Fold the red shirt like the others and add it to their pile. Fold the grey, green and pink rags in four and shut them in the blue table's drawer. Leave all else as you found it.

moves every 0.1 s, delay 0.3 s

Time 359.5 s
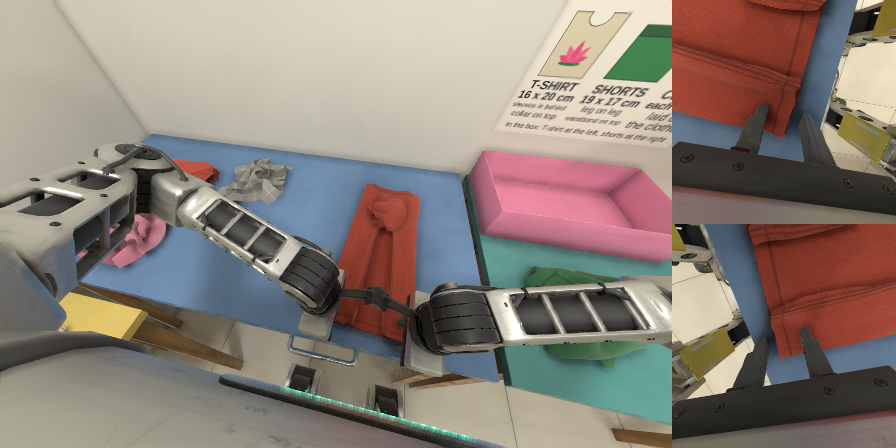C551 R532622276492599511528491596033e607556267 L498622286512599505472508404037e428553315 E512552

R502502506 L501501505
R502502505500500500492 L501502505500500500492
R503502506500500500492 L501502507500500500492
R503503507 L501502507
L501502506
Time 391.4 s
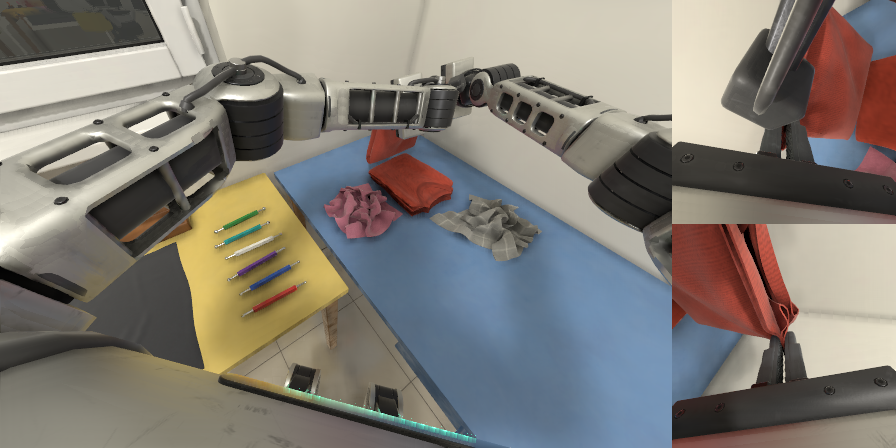C552 R565563415487540591476410536005e581535292 L534563395490539592523590464007e474530316 E512552

R496504504501501501500 L498503504
hold
L500500499
L500500499
hold
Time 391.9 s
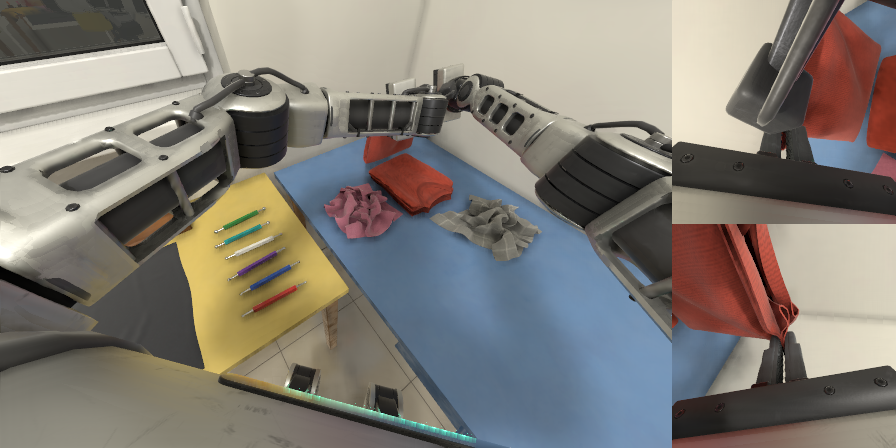C552 R563566418488536592479408533005e569538295 L533565398490536593522592467007e475532316 E512552

hold
L500500500501500500500
hold
hold
hold
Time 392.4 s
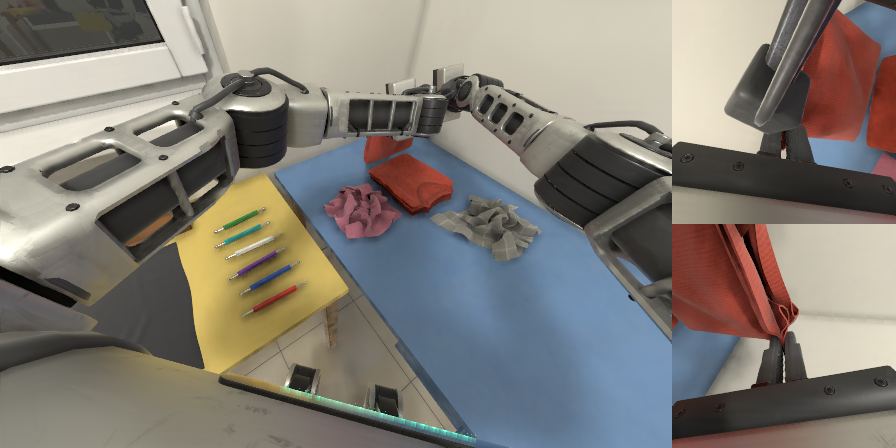C551 R563566418488536592479408533005e569538296 L533565398490536593522592467007e475532316 E512552

hold
hold
hold
hold
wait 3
R501505498 L501505498
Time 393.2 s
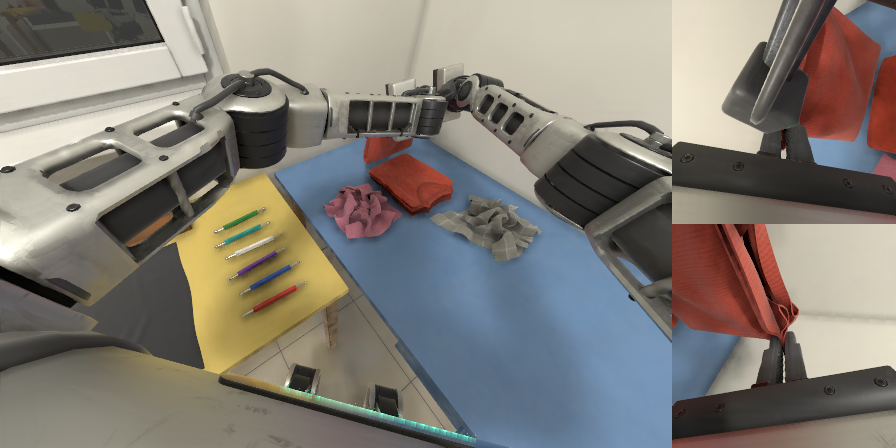C551 R563565418488536592479408533005e569538296 L533565398490535593522592467007e475532316 E512552

R501510496500499499500 L501510496499500500500
R502513495499499499500 L502513495e503502499
R502513495498499500500 L502512495499499499500
R505515491497497499500 L506513491497500498500
R509516487495496498500 L508516487495500497500
R511516485493496498500 L510517484494500496500
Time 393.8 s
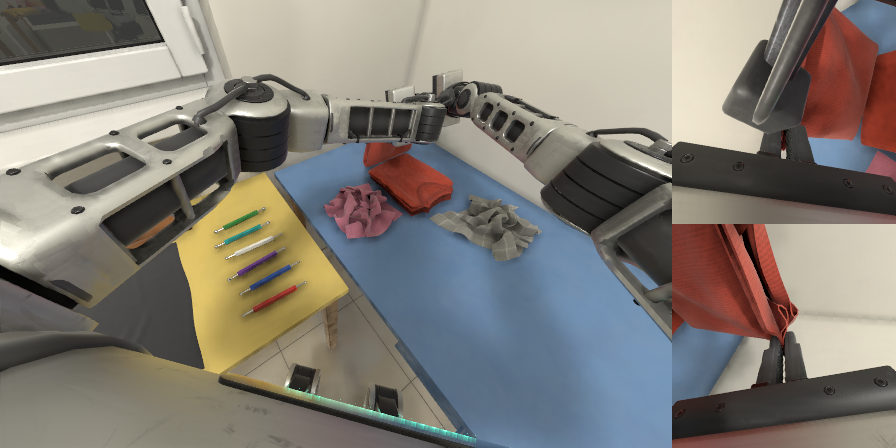C551 R563568417487537592478408533005e572540295 L533568397490536593522592466007e475533316 E512552

R510516484492496498500 L511516483494501495500
R510516484492496497500 L511515484494501495500
R510516484492496497500 L510515485494501495500
R509515486493496498500 L510515485494501495500
R509513487493497498500 L508513487495500496500
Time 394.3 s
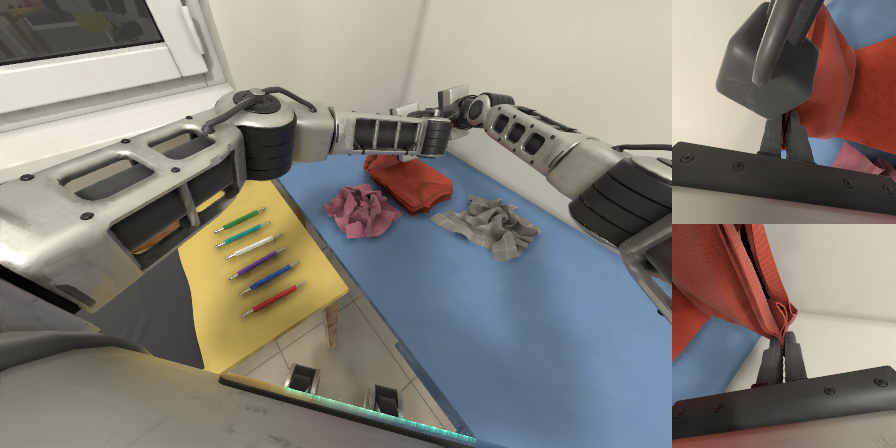C551 R568577410483547587473413542005e581542291 L538577390493545589527587458007e476536315 E512552

R508513487493498498500 L508513487495500496500
R509513487494498498500e510498495 L509513487495501496500
R508513488494497498500 L509512487495501496500
R508512488494497498500 L508512488495501496500
R508513488494498498500 L508513488496501496500
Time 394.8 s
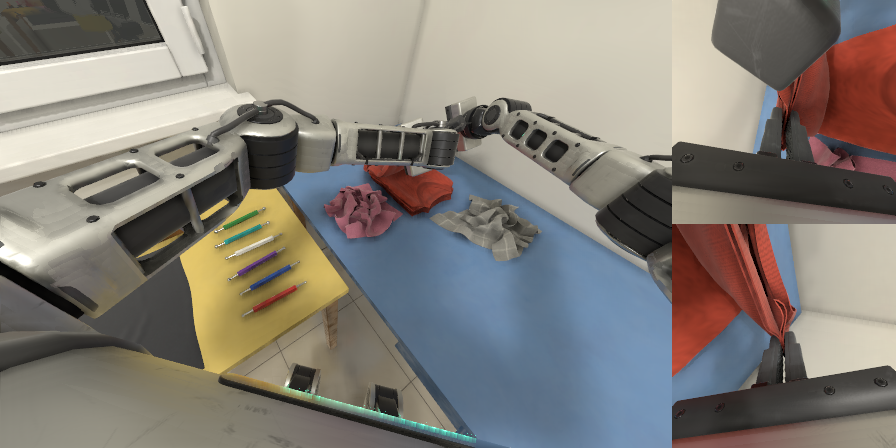C551 R573585402480559578467421551005e588543288 L542585382498555584534579449007e477539314 E512552

R508514488494498498500 L508514488496501496500
R507514488494498499500 L509513488496501496500
R508514488495499499500 L508513488496501496500
R508514488495499498500 L508513488496501496500
R508514488494498498500 L507513488496501496500
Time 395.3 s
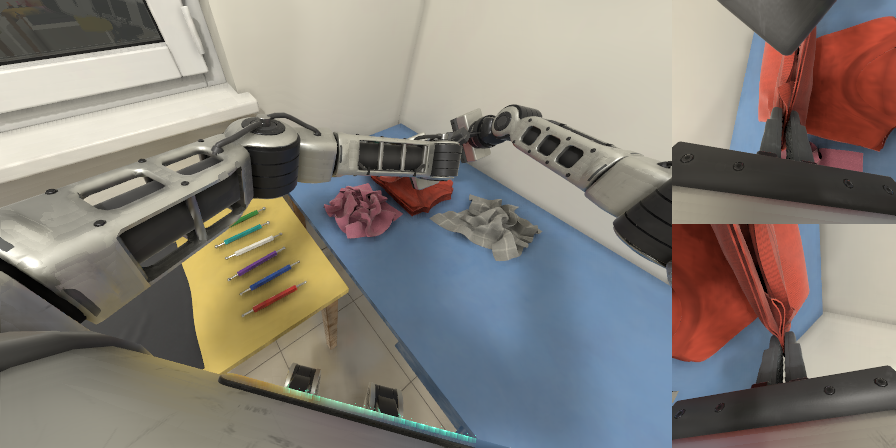C551 R577592396479567571462427557005e591544286 L547591376503561579538573443007e477543313 E512552

R507514487494498498500 L508515487496501496500e502504498
R508515487495498499500 L508515487497501497500
R509516486495498499500 L509515487497501497500
R508516487495499499500 L509515487496500497500
R506514489495499499500 L507513488496500497500
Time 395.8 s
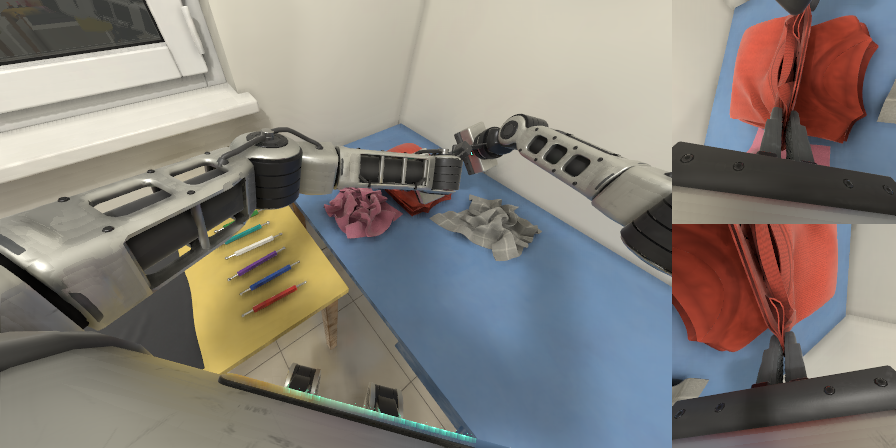C552 R581600389479575562458435564005e594545284 L551600369510567574542565436007e478546312 E512552

R505512490495499499500 L506511491496500497500
R503506494497499499500 L503507495
hold
hold
hold
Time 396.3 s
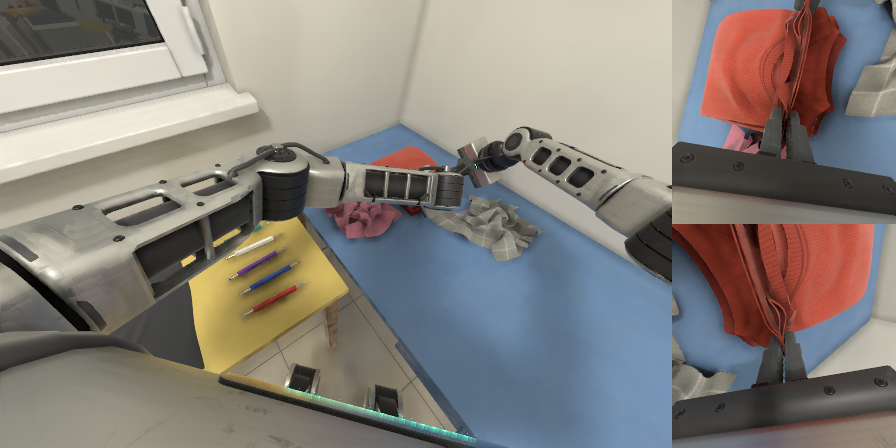C551 R585608382479581555456442568005e595548282 L555607363514571569545558432008e479550310 E512552

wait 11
R501503499498500499500 L501502499498500498500
R502504498497500498510 L502504498496500497507
R503502497496500497509 L502502497495500497500
R504499496495500496518 L503499496496500497514
R503496496495500496500 L503496496496500497500
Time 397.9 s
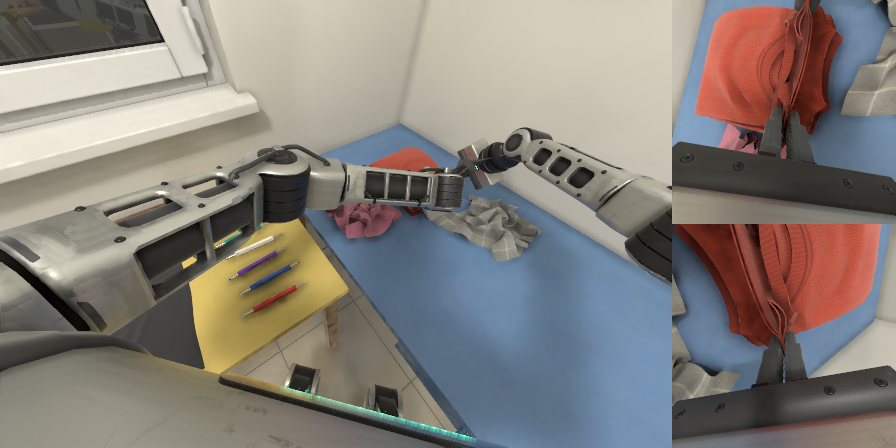C551 R585609382479582554455443569005e595548282 L556608362515571569545557431008e479551310 E512552

R503496496495500497500 L503497495495500497500
R504497494495500497500 L504497494496500497500
R505499492496500497500 L505498492496501496500
R506499491496500498500 L506498492497501496500
R506498491496500498500 L506499492497501496500
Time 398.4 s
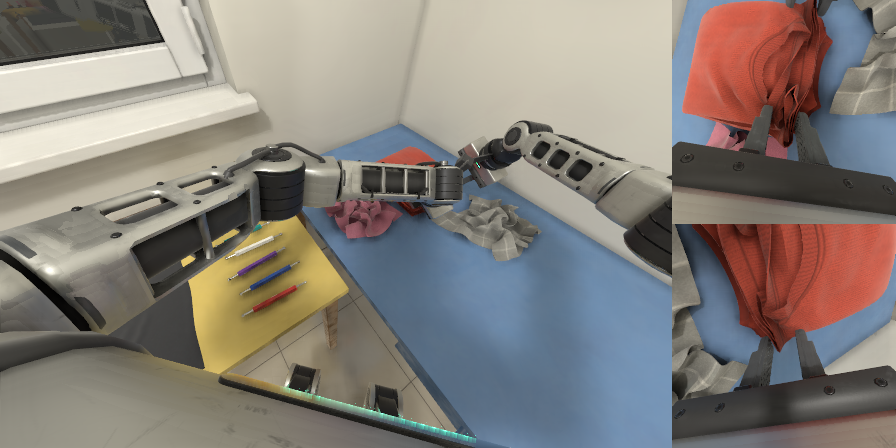C551 R587608380484587546452452573028e594545284 L557607360519576562548548427029e478551310 E512552

R506498491496500497503 L506499491497501496500
R506497491497500497512e507493498 L505497491497500497512
R505489488498500499500e515488492 L505489487498500498500
R505480485499500500510 L505480484500500499514
R505475482 L505475483500500500500
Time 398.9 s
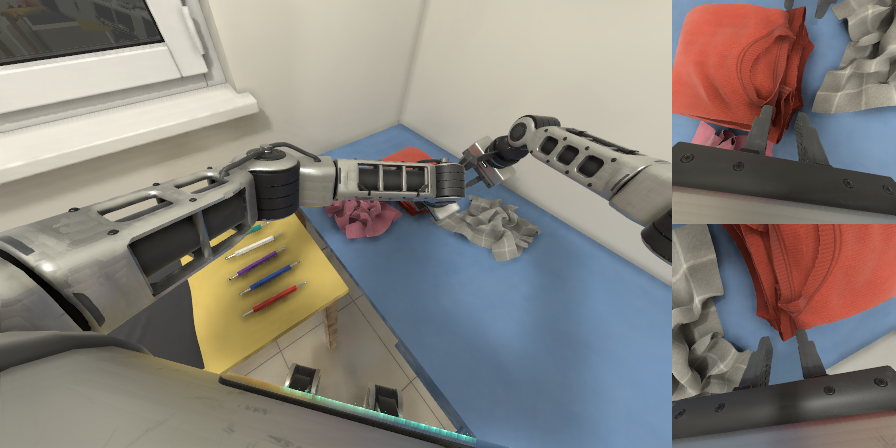C551 R590607375489591540450460577031e597543282 L560606355526578557550539423029e476551311 E512552

R504476481499501500500 L503476484e501487504
R505484475498507501500 L496484485497499501500
R506492468496512502500 L487492488494497501500
R506495465495515502500 L484495489493497501500
R505495464494516502503 L484495489493497501503
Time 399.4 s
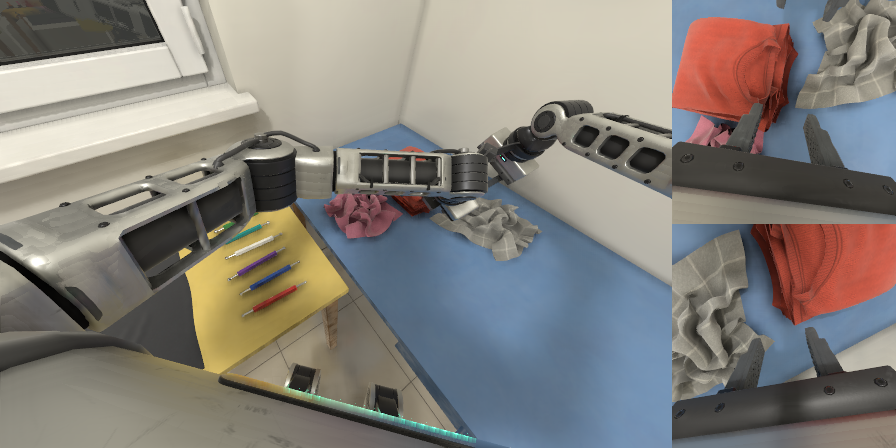C551 R593597367490592538450463578050e607536275 L563596347527579555551537422051e476547312 E512552

R505496464494515502500 L483496488493497501500
R506496464494515502500 L484496488493497501500
R506495464494516502500e513493477 L484496489493496501500
R506495464494516502500e512492477 L484496489493496501500
R505496464494515502500e510494479 L484496488493497501500
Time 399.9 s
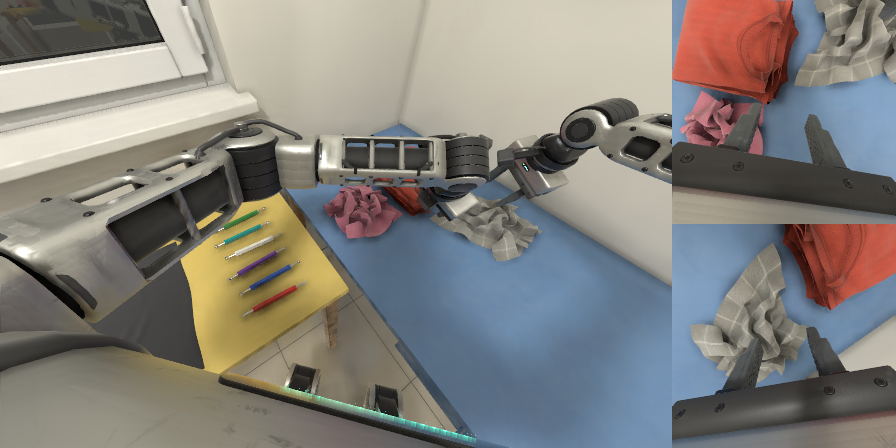C551 R596594348497595531473469591053e618532262 L555593340523585547555529421054e470546315 E512552

R505496464494515502503e510494477 L483496488492497501503
R505495464494515502500e509496476 L483495488492497501500
R505495464494515502500e508499476 L484496488493497501500
R505495464494515502500e507497477 L484495489493497501500
R505495464494516502500 L484496488493497501500
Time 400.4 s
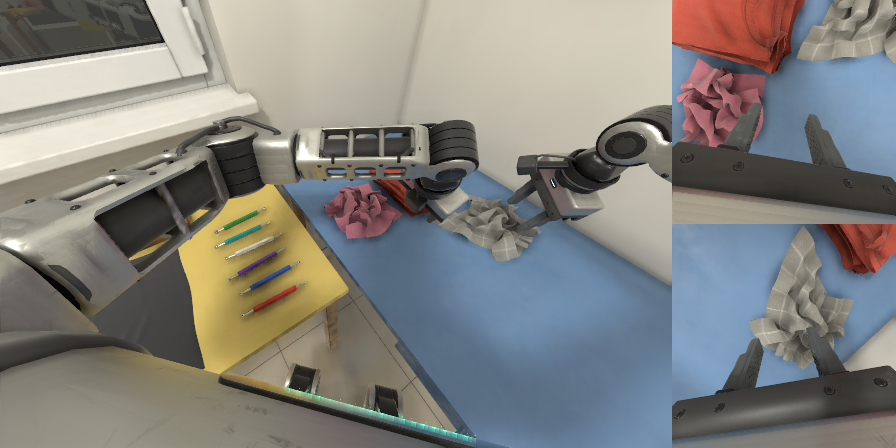C551 R598591328501598522503478598056e624529249 L546590334519591536559519422057e463546317 E512552

R505495464494516502500 L484495488493496501500
R505495464495515502503 L484495488493497501503
R505495464495515502500 L484495489493497501500
R504495464494515502500 L484495488493497501500
R504495464494515502500 L484495488493497501500
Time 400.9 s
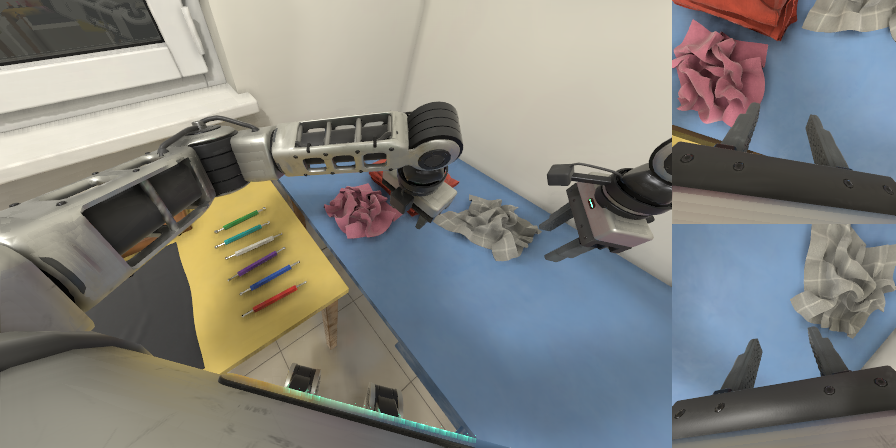C551 R601588308502599511532489594056e627528235 L537588327516596525564509424057e457547318 E512552

R504495466495514502500 L485496489493497501500
R502497479496509501500 L491498494
R501499493 L497499498
hold
hold
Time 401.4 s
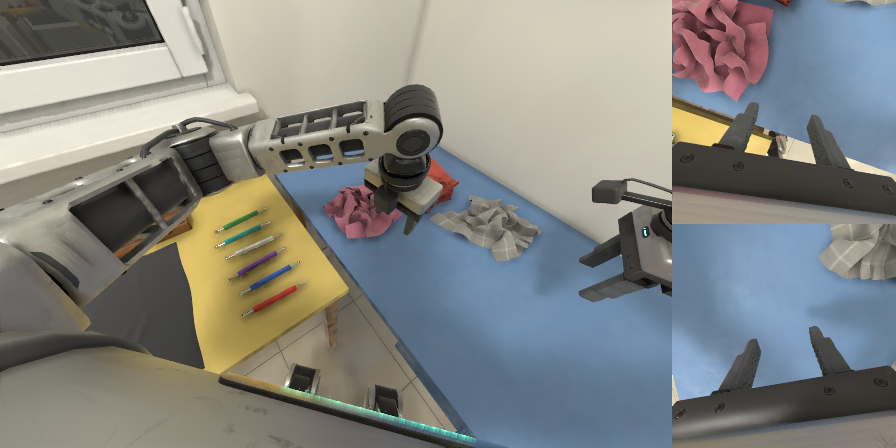C551 R603585288500600502558498582059e628527220 L528585321513598513568501427060e451548319 E512552

hold
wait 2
B500500497
B500500492
B500500489
B500500487
